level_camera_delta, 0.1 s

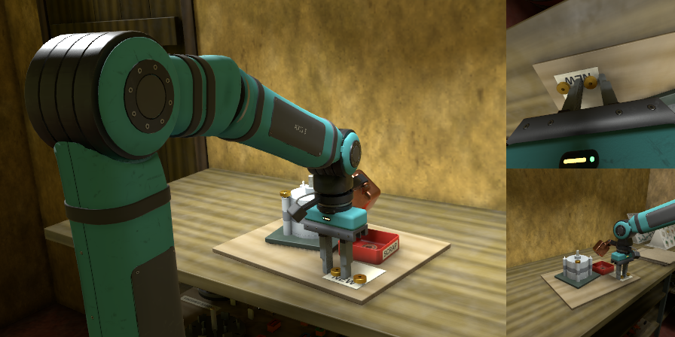R 121 483 1029, 0 100 0, -71 0 70, 31. Camera 509, -2 26 96, 100 7 0

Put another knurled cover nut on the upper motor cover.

R500500500500500500469
